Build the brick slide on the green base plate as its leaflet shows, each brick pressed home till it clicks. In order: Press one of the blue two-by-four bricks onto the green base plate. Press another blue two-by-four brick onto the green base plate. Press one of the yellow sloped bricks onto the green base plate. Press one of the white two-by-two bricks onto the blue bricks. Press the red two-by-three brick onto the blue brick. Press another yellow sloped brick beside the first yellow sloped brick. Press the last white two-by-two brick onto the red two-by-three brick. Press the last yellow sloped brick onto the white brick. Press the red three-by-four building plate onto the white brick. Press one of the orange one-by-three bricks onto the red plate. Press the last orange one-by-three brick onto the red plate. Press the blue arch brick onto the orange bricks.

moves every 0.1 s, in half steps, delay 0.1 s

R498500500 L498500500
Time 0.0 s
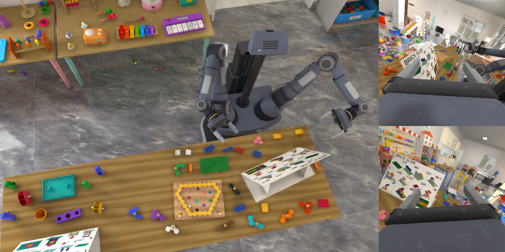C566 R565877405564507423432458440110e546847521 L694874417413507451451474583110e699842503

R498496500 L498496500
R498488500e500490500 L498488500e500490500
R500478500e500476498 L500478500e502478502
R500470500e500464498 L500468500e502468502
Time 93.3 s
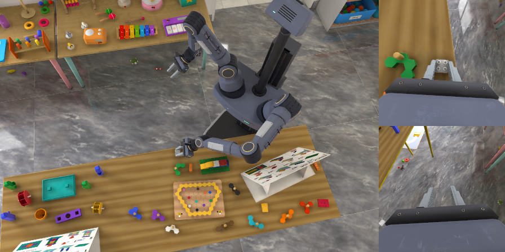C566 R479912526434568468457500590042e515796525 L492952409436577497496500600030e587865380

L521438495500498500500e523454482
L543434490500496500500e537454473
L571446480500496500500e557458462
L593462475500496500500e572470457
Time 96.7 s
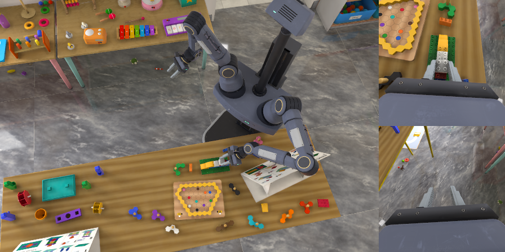C566 R480912526434568468457500590042e514796525 L559940391436577490485500599030e651854360

L502514502502500498500
L502516502
L502514502
hold
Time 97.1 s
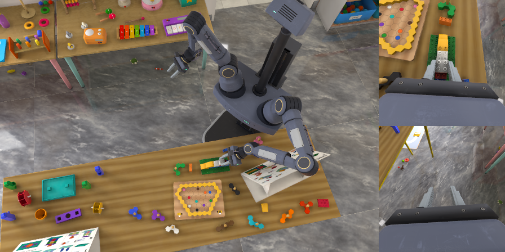C566 R480912526434568468457500590042e514796525 L559941391436576490485500599030e651855360

hold
L502506502
L502500500500500500512
hold
hold
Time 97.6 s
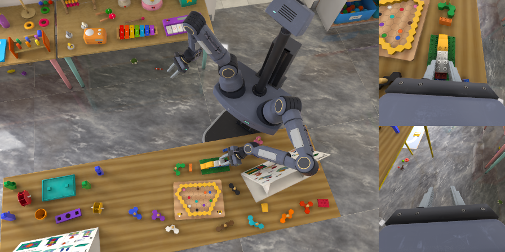C566 R480912526434568468457500590042e514796525 L559941390436576490485500599032e652855360

L500498502
hold
hold
hold
L502478502
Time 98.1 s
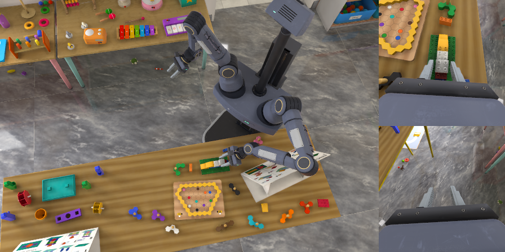C566 R480912526434568468457500590042e514796525 L558941390436576490485500599042e651855360

L504456499500498500500
L508436492500492498500e505428511
L517422484501488494506e505400523
L530416471502482491500
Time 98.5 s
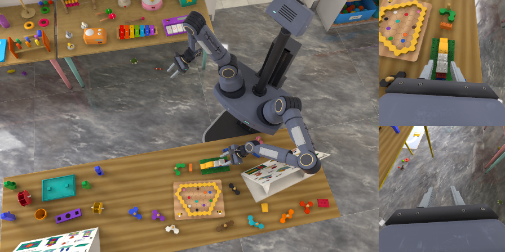C566 R480912526434568468457500590042e514796525 L559933389437577489482500598042e652845361

L539414456504474489500
L546418450505472487500
L548424450505474487500
L548426450504476489500e516390597
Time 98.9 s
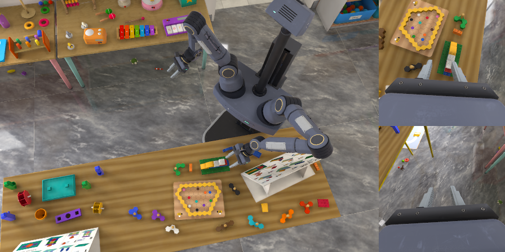C566 R480912526434568468457500590042e514796525 L567914381447582481466500594048e655815374

L548426448504474491500e533426583
L551428445506474490500e546454567
L555430444508474490500e544468560
L559432443508474490500e539474553
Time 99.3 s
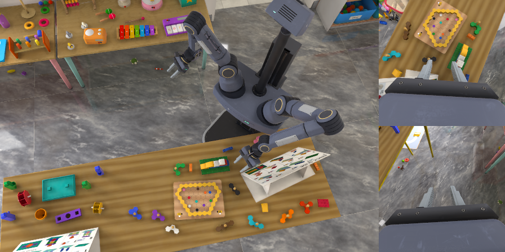C566 R480912526434568468457500590042e515796525 L578898369458587474448501586048e662797393

L560438441508474490500
L565444436510472490500
L567454433510472491500
L568466431508474492500
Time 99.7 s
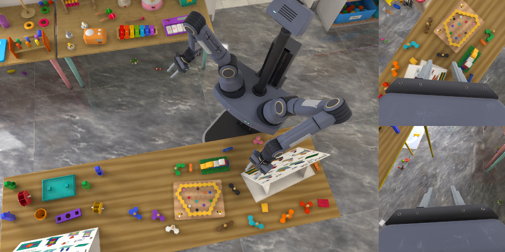C566 R480912526434568468457500590042e514796525 L591885355470591472432500573048e669792403

L572478428508474492500
L575492423510472491500
L571510426510474491500
L565536434510474491500
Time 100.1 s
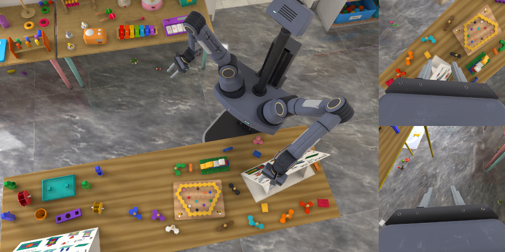C566 R480912526434568468457500590042e514796525 L606879339481595475418499558048e671794402

L557560444511474493500
L542580460509474494500
L531594474509474494500
L519600485511474495500
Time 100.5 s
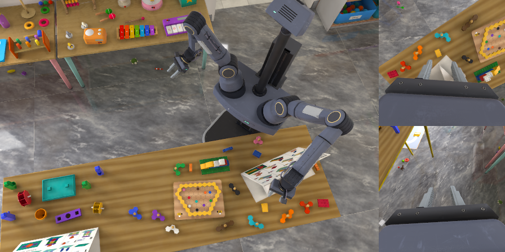C566 R480912526434568468457500590042e514796525 L619892326491598480409500540048e672802391

L511600495512474497500
L506602501512474497500
L503602503512474497500
L501604506512472497500e483566453
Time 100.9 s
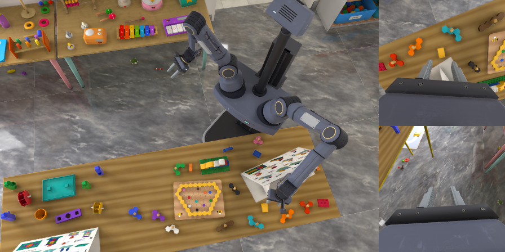C566 R480912526434568468457500590042e514796525 L622915324497599489402499521048e669814379

L501600506510474498500e484568457
L503586505508478500500
L501570504508482500500
L500546502506488499500
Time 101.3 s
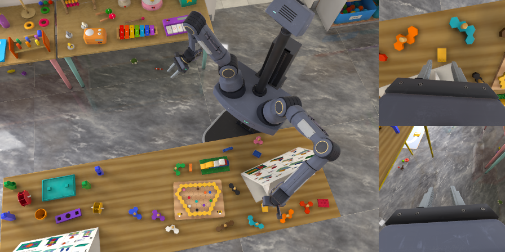C566 R480912526434568468457500590042e514796525 L622937325500600497400500502048e665829369

L500528502502492500500
L502512502
L500502502
L500498502500500500500
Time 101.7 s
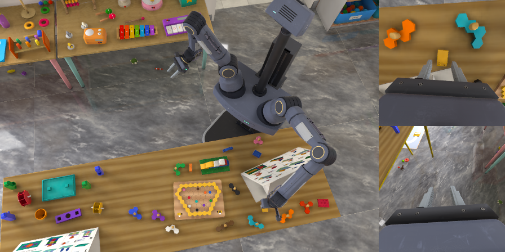C566 R480912526434568468457500590042e514796525 L622944325500600500400500495048e664834367

hold
hold
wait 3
L498516500
L498532498
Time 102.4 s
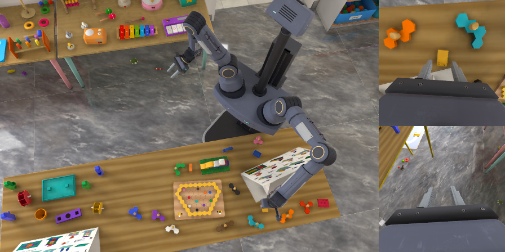C566 R480912526434568468457500590042e514796525 L622945325500600500400500495048e664834367

L498542498500500502500
L500540502
L502530502500502500500
L502516502
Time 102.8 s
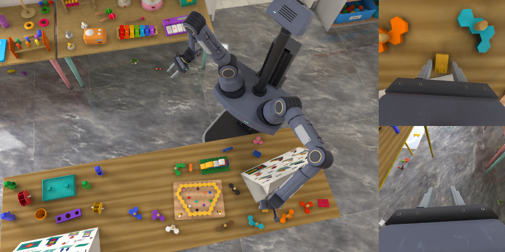C566 R480912526434568468457500590042e514796525 L621954325499600500400499495048e663840364

L500508502500500500500
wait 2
L500498502500500500460
L500498502500500500460
L500498502500500500460
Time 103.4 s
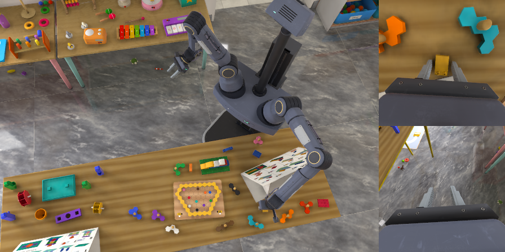C566 R480912526434568468457500590042e514796525 L621955325500600500400500495048e662842364

hold
L502498500500500500461
hold
hold
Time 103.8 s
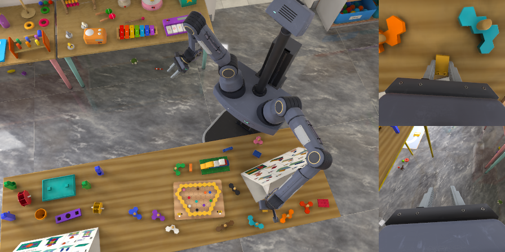C566 R480912526434568468457500590042e514796525 L621955325500600501400500495031e662842364

L500498502
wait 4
L500478502
L500454502
L500432502500506500500
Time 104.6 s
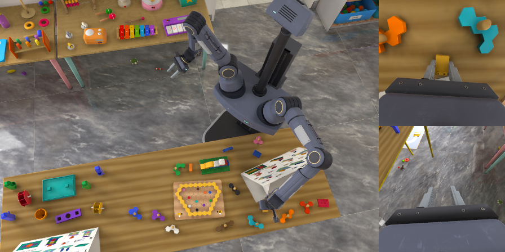C566 R480912526434568468457500590042e514796525 L621954325500600501400500495031e662841364

L502416502500512500500
L500402502500516500500
L500394502500520500500
L501396504500522500500
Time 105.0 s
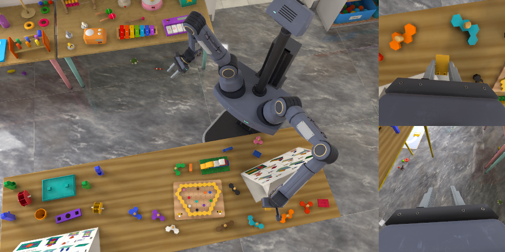C566 R480912526434568468457500590042e514796525 L621936325500600500400500503031e665829369

L502396502500522500500
L502392502502524500500
L500392502502522500500
L500394502500522500500
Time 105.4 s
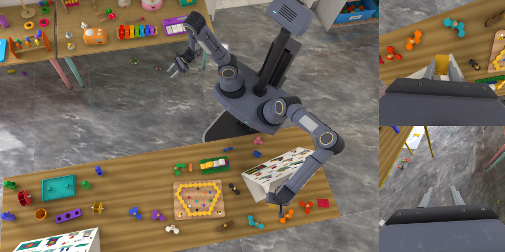C566 R480912526434568468457500590042e514796525 L621912325500600500402500521031e668817377

L498392502500522500500
L495396507500522500500
L490396510500522500500
L482400521500522500500
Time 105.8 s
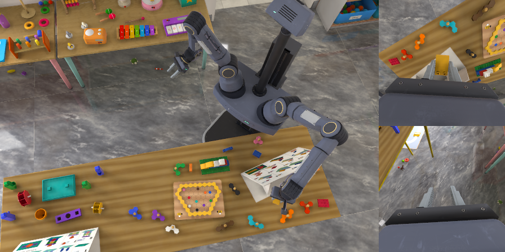C566 R480912526434568468457500590042e514796525 L621889326500600500407500537031e668808384

L470406529500522500500
L455420545500522500500
L441440557502522500500
L431464565502524500500
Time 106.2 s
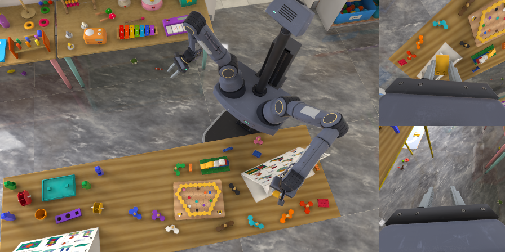C566 R480912526434568469457500590042e514796525 L614869332500600500415500552031e666801390

L426488570500522500500e484494502
L424506573500522500500
L426520570500522502500
L429534568500522502500
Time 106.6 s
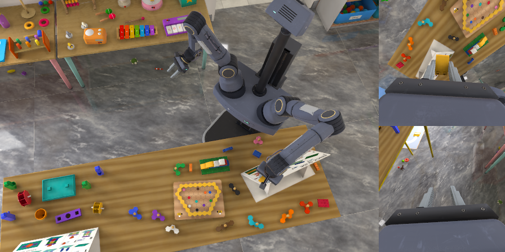C566 R480912526434568468457500590042e515796525 L598865347501600500425501566031e661799391

L433546565500522500500
L438556559500522500500
L443566554500522502500
L446574551500522502500
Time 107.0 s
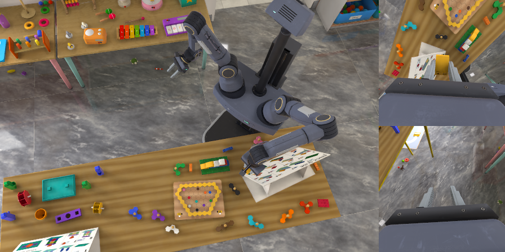C566 R480912526434568468457500590042e515796525 L582875361501600500438501578031e654801386

L452576548500522500500
L453580546500522500500
L455582543500522502500
L456582541500522502500e445550465
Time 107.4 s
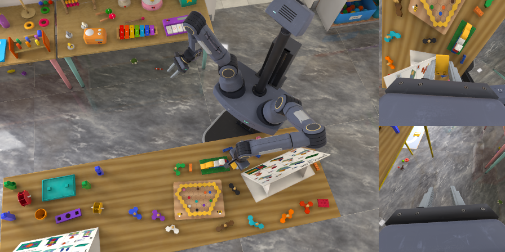C566 R480912526434568468457500590042e515796525 L570892372501600500452501588031e643808378

L456584543498522500500e439554469
L455584543498522500500e433552474
L455582543500522502500
L456586541500522502500
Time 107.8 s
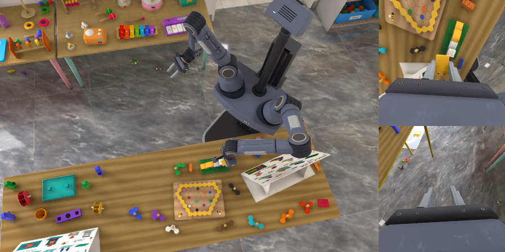C566 R480912526434568468457500590042e515796525 L560911381501600499468501595031e630820371

L461584536500522500500
L471574527500518500500
L485560516498510502500
L496542509498504502500
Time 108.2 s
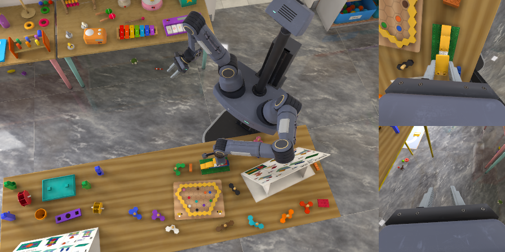C566 R479912526434568468457500590042e514796525 L551929389501600500483500599031e615832369

L501524504
L502510500
hold
hold
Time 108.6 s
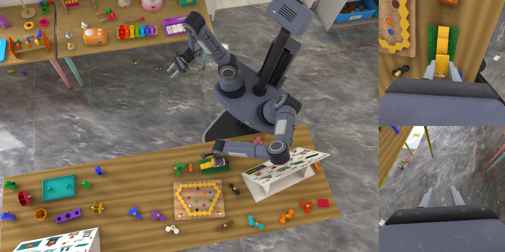C566 R480912526434568468457500590042e514796525 L550936390500600499485501599031e612835369

hold
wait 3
L502508500502502500500
L502516498
L502522498
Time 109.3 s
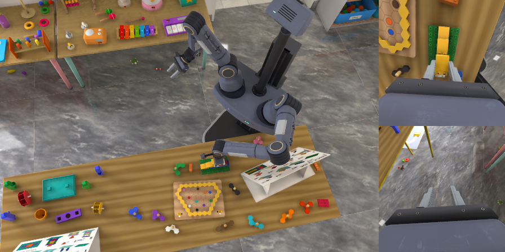C566 R480912526434568468457500590042e514796525 L550937389501600500486500599031e612836369

L502522502500500502500
L504518501
L504514501
L504510501
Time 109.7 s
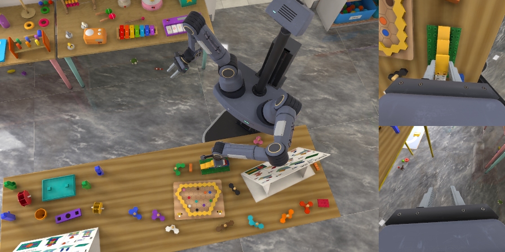C566 R479912526434568468457500590042e514796525 L550941389500600500486500599031e612839368

L502506502
L502504500
hold
hold
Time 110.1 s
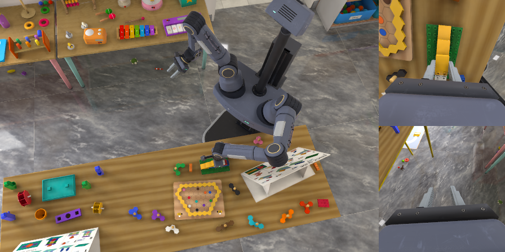C566 R480912526434568468457500590042e514796525 L550943389500600500486500599031e611840368

L502498500
L502494500
hold
hold
L500500500
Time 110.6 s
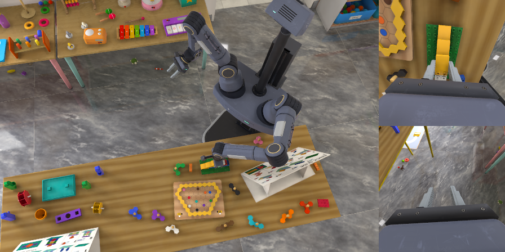C566 R479912526434568468457500590042e514796525 L550943389500600500486500599031e611840368

L500504500
hold
L502500502500498500500
hold
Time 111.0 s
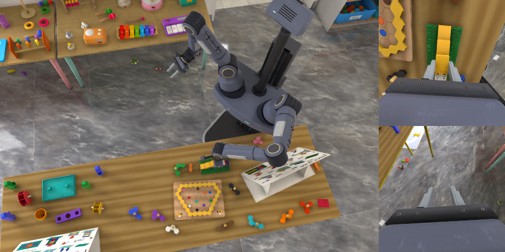C566 R480912526434568468457500590042e514796525 L550943389500600500486500599031e611840368

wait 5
L502504502
L502508502
L502512502
L502516502
L504520501
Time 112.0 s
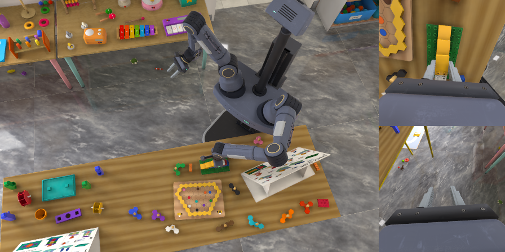C566 R480912526434568468457500590042e514796525 L550943389500600500485500599031e611840368

L504522501502500500500
L504524501
L504522501
hold
hold
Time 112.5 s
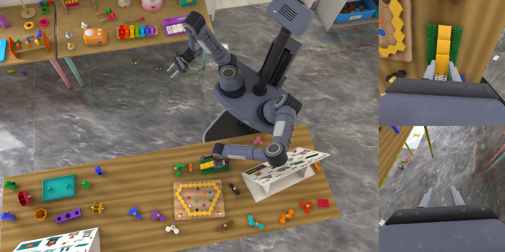C566 R480912526434568468457500590042e514796525 L550944389500600500485500599031e611841368

L502512502
L502502502500500500511
L502500502
hold
hold
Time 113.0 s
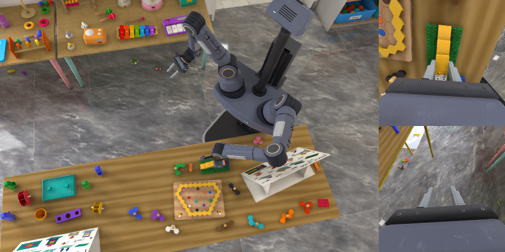C566 R479912526434568468457500590042e514796525 L550944389500600500485500599031e611841368

hold
L502498500
hold
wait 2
L502478500
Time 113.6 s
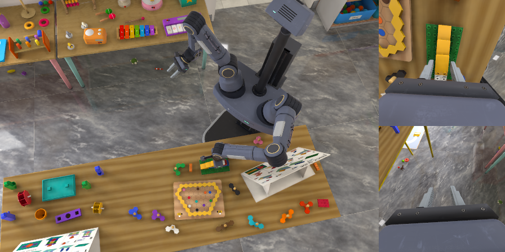C566 R480912526434568468457500590042e514796525 L550944389500600500485500599042e611841368

L504454499e518478500
L514434497500492502500
L529424491501482504522
L547420481499472506500
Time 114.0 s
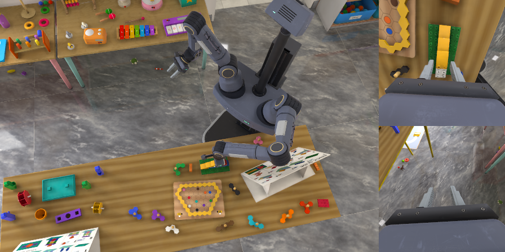C566 R479912526434568468457500590042e515796525 L551935389500600500483500599042e615835368

L564422475498466509500
L575428470498464509500
L579432470497464507500
L577432470495464507500
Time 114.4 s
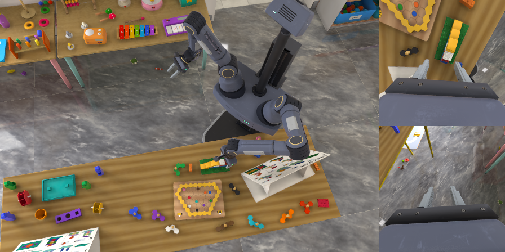C566 R480912526434568468457500590042e515796525 L564919384494600498460499592064e633819371

L577434470495464505500
L579434468495464505500
L581432467495464507500e584440571
L581432467495464507500e575442583
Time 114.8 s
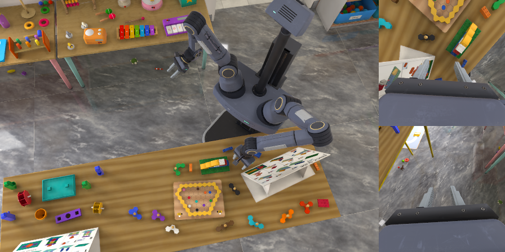C566 R480912526434568468457500590042e515796525 L581904377490599492437500577064e653804383

L581434467495464505500
L579434470493464504500
L579434470493464504500
L583436467493466504500
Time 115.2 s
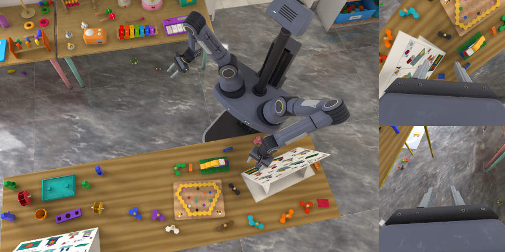C566 R480912526434568468457500590042e514796525 L598889369488598485418499557064e667790405

L584440464493466504500
L587444466492464502500
L592450464492464502500
L596458464492464502500
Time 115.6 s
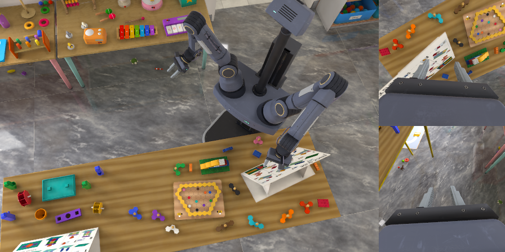C566 R480912526434568468457500590042e514796525 L617876362491597476405499532064e662780431

L598466461492464500500
L600472461492464500500e498500517
L604476460492464500500e504502507
L604486462492464500500
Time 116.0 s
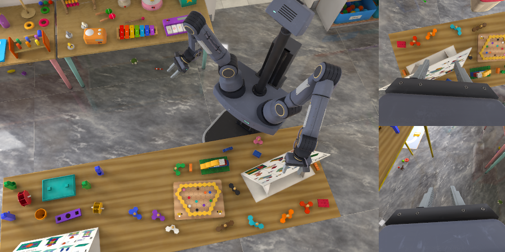C566 R480912526434568468457500590042e514796525 L638867353498595469400499505064e658779440

L608492461491464498500
L606496461491464496500
L604498462491464496500
L606500461493464497500
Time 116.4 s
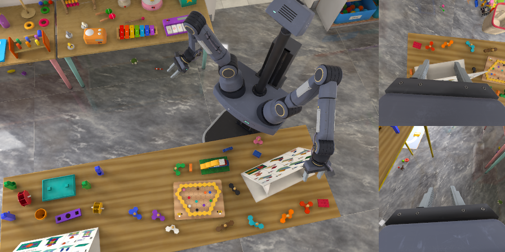C566 R480912526434568468457500590042e515796525 L661865345508593463402500478064e659779437

L605504464493464497500
L603514464493464495500
L601526465492464494500
L593544468492464494500
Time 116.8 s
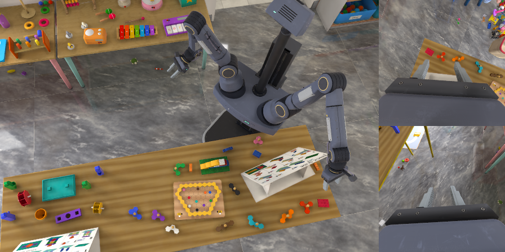C566 R480912526434568468457500590042e515796525 L684867336520590463412500452064e663781429

L582562473492464494500
L563578479492466494500
L546594485492464494500
L529602493494464491500e529542430
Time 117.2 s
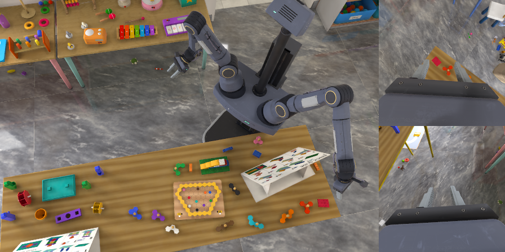C566 R480912526434568468457500590042e515796525 L703880330534587465429500430064e670787416

L514602499494466491500
L507604503494464493500
L503606505496464493500
L501606506496464491500
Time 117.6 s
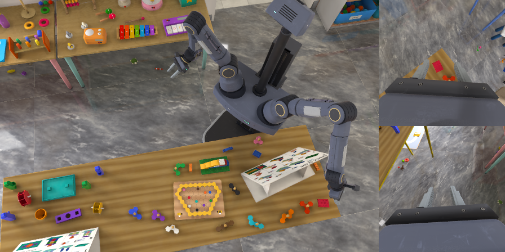C566 R480912526434568468457500590042e514796525 L707902329548584473450500413064e675797399

L501604506496464491500
L502602508496464493500
L502602508496464493500
L501586506498470492500
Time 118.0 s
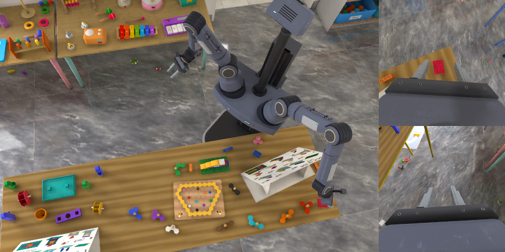C566 R480912526434568468457500590042e514796525 L708926330559580486476501403064e673814381

L501564506499478494500e500566463
L501544506499484496500e503546479
L501524504500490498500e499528486
L500510502
